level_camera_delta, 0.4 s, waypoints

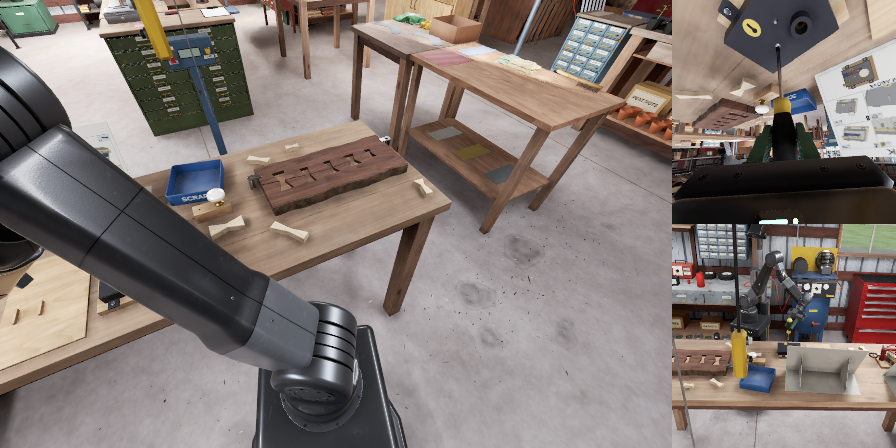R -508 454 422, 16 62 77, -98 1 20, 32. Base. Camera 663, 0 74 67, 100 0 0

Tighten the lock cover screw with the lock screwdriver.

R501502501501528500490 B500500500
